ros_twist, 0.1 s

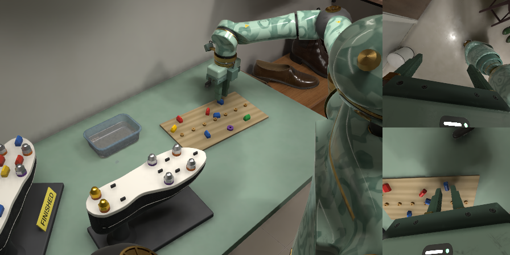R 402 -554 44, 1 1 -100, -49 -87 -1, 22. L 202 579 301, 0 0 -100, 0 -100 0, 110. Base. Camera 273 466 787, 16 -74 -66, -97 -23 2

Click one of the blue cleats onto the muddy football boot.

right_twist: {linear: {x: 0.004, y: -0.004, z: -0.052}, angular: {x: 0.00, y: 0.00, z: 0.00}}
right_gripper: {position: 0.022}
left_twist: {linear: {x: 0.000, y: 0.000, z: 0.000}, angular: {x: 0.00, y: 0.00, z: 0.00}}
left_gripper: {position: 0.110}
cmd_vel: {linear: {x: 0.000, y: 0.000}, angular: {z: 0.00}}
